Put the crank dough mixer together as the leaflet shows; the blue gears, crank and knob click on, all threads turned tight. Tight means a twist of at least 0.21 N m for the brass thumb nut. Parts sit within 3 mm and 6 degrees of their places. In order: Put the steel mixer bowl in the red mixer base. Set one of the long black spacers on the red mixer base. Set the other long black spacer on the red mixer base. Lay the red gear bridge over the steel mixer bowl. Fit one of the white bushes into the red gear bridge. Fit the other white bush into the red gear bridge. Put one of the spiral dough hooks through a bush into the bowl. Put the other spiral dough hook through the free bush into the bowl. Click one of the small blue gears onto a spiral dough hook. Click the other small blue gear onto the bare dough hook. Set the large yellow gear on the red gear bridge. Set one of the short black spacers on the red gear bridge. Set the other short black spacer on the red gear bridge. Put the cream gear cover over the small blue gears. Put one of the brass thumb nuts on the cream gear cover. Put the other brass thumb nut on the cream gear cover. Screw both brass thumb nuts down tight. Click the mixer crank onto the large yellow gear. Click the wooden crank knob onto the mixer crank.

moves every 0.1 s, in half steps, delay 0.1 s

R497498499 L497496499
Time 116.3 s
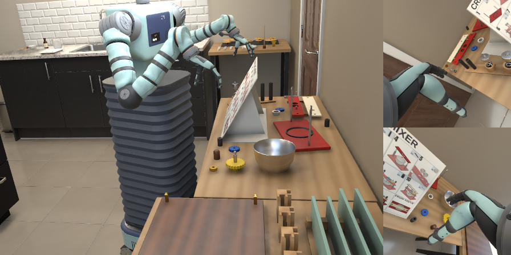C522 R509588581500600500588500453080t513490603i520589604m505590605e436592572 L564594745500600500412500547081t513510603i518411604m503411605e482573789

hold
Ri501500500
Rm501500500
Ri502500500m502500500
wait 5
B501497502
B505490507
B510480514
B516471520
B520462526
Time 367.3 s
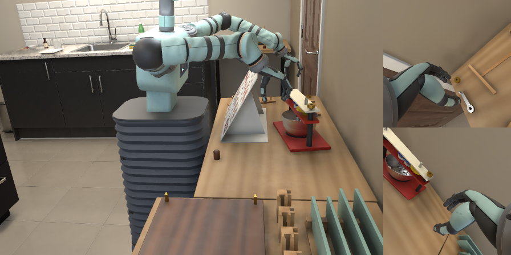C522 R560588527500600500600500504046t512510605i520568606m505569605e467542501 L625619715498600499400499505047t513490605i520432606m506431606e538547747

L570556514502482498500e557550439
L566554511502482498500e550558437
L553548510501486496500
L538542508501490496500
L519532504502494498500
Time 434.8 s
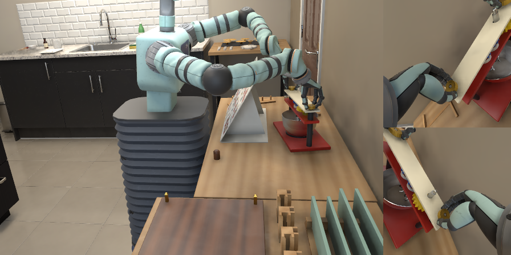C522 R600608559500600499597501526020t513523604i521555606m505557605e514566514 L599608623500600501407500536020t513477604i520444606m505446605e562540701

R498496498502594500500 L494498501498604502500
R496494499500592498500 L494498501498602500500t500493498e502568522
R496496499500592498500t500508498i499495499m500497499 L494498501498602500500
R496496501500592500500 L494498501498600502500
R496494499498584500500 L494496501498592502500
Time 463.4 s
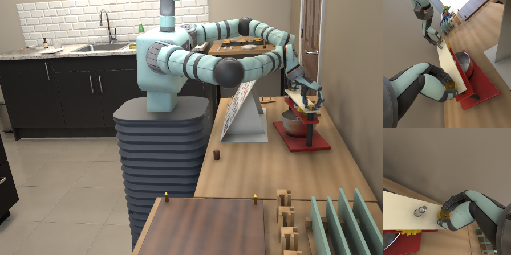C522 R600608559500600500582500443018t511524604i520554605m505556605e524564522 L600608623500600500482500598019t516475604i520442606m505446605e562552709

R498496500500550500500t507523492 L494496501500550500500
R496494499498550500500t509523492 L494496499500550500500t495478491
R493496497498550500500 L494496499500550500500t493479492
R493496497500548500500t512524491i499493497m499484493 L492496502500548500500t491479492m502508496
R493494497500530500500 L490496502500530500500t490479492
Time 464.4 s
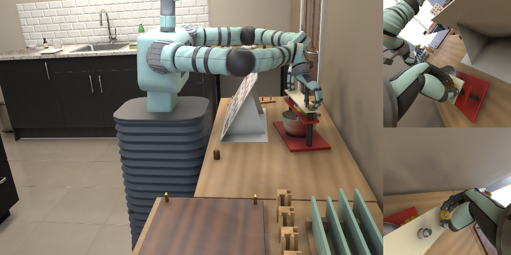C522 R600608559499600499538500407018t507524604i522553604m505556605e533559534 L599608623500600499539501592018t519475604i520444605m505445605e563561699

R496496499t497500500i500498500m500502501 L496496503502500500500t501500500i500499500m500499500
R496496501500496500500t497499499i501499499m500503500 L496496503502496500500t501500500i500497500m500498500
R496496501500490500500t498499499i500500499m500504500 L496496503500490500500t500501500i500497500m500498500
R496496501500478500500t499499499i500501499m500504500 L496496501500478498500t499502500i500497500m500498500e499492515
R496496501500462500500t500494500i500505500m500506500 L496496501500462498500t498506500i500495500m500495500
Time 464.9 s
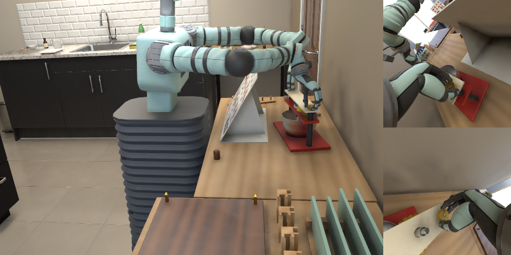C522 R600608559499600500541500409021t506522604i523555604m505558605e532559532 L599608623500600500535500594022t519476604i520442605m504443606e563561700

R496496501500442500500t503493501i499509501m500506500 L496498503500442500500t496509500i500495500m501493500
R496498501502426500500t505494501i498509501m500503500 L498498502500426500500t495507500m501495500
R496498501502426500500t505497501i498505501 L498496500500426500500e491448528
R498496498500434498500t504499500i498501500 L496496499498436500500t497501500
R498496498500454498500 L498496500498454500500
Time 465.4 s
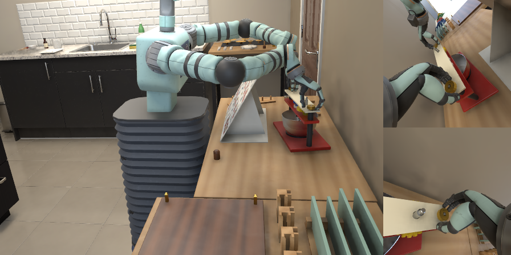C522 R599608559499600500583500444036t510515604i521564605m505564605e523564522 L599608623500600501481499598036t515485605i520436605m505436606e562552709

R498498500500472500500 L498496500500472500500
R498498502500486500500t501500500 L498498502500486500500
hold
R498496502
hold
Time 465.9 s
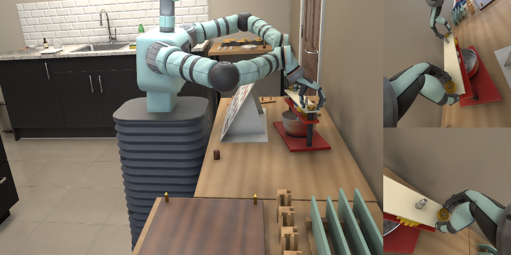C522 R599608559500600499594500466036t512515604i520564605m505564605e519566518 L599608623500600500457500590036t513485605i520436605m505436606e561545709

Lt499497500i500503500m500504500
Lt499495500i500506500m500506500
Lt500495500
Lt500495500i500506500m500506500
Lt500496500i500506500m500506500
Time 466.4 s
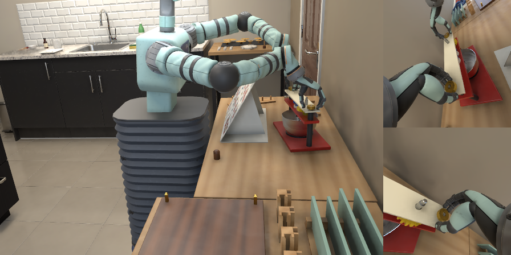C522 R599608559500600499594500466036t512515604i520564605m505564605e519566519 L599608623500600500457500590027t513481605i520441606m505441606e561545710

Lt500496500i500501500m500501500
Lt500495500m500500499
Lt501492498i499506499m500506498
L498496502500504500500t502483495i498511497m500511496
L498496500500514500500t502477491i498515495m499515494
L498498500500524500500
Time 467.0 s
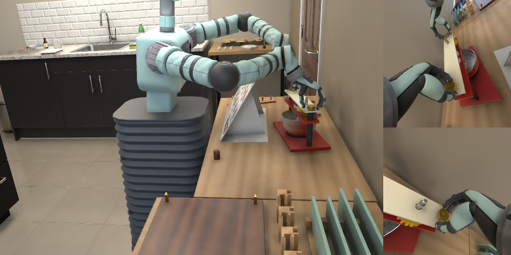C522 R599608559500600499594500466036t512515604i520564605m505564605e519566518 L599608623500600500458500591021t513477605i520443606m505444606e561546709

L496496503500534500500t502477491i498515495m499514494
L496496503500542500500m500512495
L496496501500546500500
L494496501500550500500
L494496501500550500500t497477491i498516495m500510496
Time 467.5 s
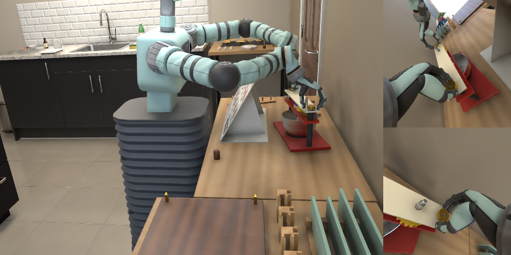C522 R600608559500600499594500466036t512515604i520564605m505564605e519566518 L600608623500600500490500600018t516476604i520443606m504447605e562554708

L492496502500550500500
L492496502500550500500t494478492
L492496502500548500500e505512454
L490496502500530500500t491478492i497517495
L490496502500512500500
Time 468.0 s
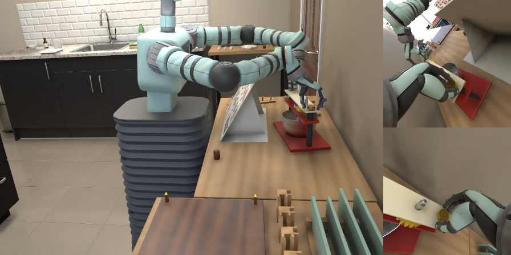C522 R600608559500600499594500466036t512515604i520564605m505564605e519566518 L600608623500600500535500594016t520475604i521443606m503449604e563560700

Lt489478491m502507497
hold
R496492503t500498500i500502500m500502500 Lt494484495i499513496m501505498
R496478501 L489496504500496500500t496494499i500505499m500502499
R491460498500498500500 L489496504500488500500t500501500i500499500m499500500
